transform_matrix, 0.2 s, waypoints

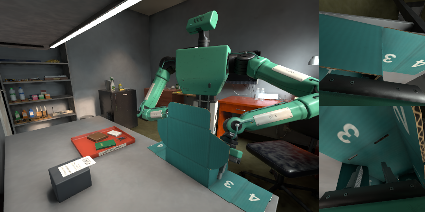R 493 27 32, 35 34 -87, -69 73 1, 50. L 551 206 21, 45 -16 -88, 33 94 0, 3. Base. Camera 1099 256 429, -84 -48 -23, -49 87 -2
right matrix: -0.635 -0.687 0.354 0.493 -0.596 0.727 0.341 0.027 -0.492 0.005 -0.871 0.032; gripper: 0.050
left matrix: -0.831 0.330 0.449 0.551 0.289 0.944 -0.159 0.206 -0.476 -0.003 -0.879 0.021; gripper: 0.003
base: 0.000 0.000 0.000

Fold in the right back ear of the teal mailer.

right matrix: -0.625 -0.690 0.366 0.510 -0.593 0.724 0.353 0.033 -0.508 0.003 -0.861 0.032
left matrix: -0.830 0.324 0.455 0.550 0.283 0.946 -0.158 0.206 -0.481 -0.002 -0.877 0.013; gripper: 0.000
